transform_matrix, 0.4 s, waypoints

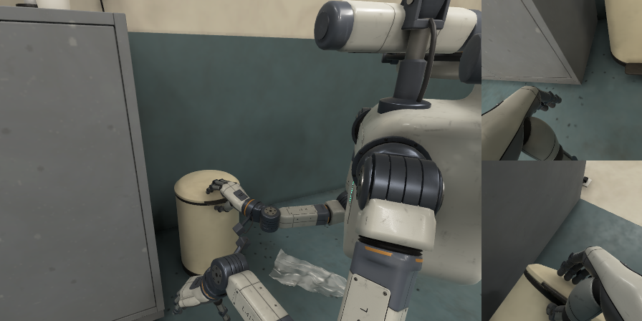R 509 -164 362, 81 -29 -52, 49 -17 86, 45, tips 15 17 124, 21 77 125, 4 77 125, -12 78 122, -27 80 110. L 390 127 230, -7 -13 -99, -99 8 6, 96, tips 15 12 123, 21 -106 124, 4 -106 125, -13 -107 122, -28 -104 102. Camera 138 546 817, 33 -87 -36, -93 -36 1
right matrix: 0.335 0.487 0.807 0.509 0.942 -0.173 -0.286 -0.164 0.000 0.856 -0.517 0.362; gripper: 0.045; thumb: 0.015 0.017 0.124; index: 0.021 0.077 0.125; middle: 0.004 0.077 0.125; ring: -0.012 0.078 0.122; little: -0.027 0.080 0.110
left matrix: -0.068 -0.995 -0.074 0.390 -0.988 0.077 -0.131 0.127 0.136 0.064 -0.989 0.230; gripper: 0.096; thumb: 0.015 0.012 0.123; index: 0.021 -0.106 0.124; middle: 0.004 -0.106 0.125; ring: -0.013 -0.107 0.122; little: -0.028 -0.104 0.102

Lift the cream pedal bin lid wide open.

right matrix: 0.334 0.488 0.806 0.515 0.942 -0.173 -0.286 -0.168 0.000 0.856 -0.518 0.396; middle: 0.004 0.077 0.126; ring: -0.013 0.078 0.122
